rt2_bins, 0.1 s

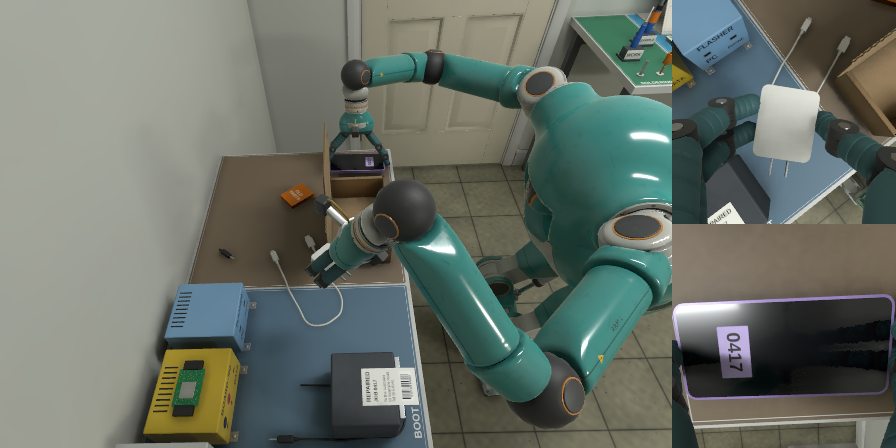R 551 -222 17, 0 27 -96, 100 -1 0, 126, tips 0 -82 141, 12 82 142, -12 83 142. L 609 249 218, 41 -33 -85, -62 -79 0, 38, tips 0 30 145, 12 -24 147, -12 -26 146. Base. Camera 573 642 763, 4 -65 -76, -100 0 -5

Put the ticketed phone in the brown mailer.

0 128 128 134 128 128 128 0 128 128 128 128 128 128 128 128 128 128 128 128 128 128 128 209 128 128 128 128 128 128 128 128 128 128 128 128
